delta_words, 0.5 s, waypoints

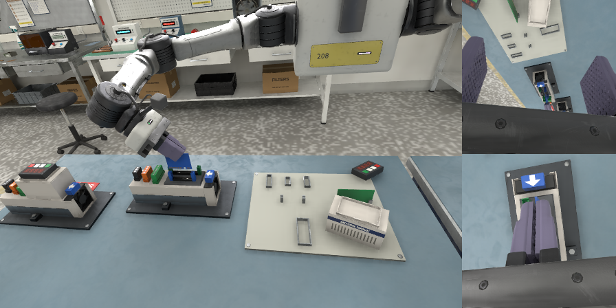R -161 320 473, 70 71 -11, -15 0 -99, 1. L 314 104 316, -8 100 -1, -56 -6 -82, 94. Base. Camera 476, -6 58 81, 99 11 0

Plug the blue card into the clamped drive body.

R down 25 tipaway 0 close 1 B500500500
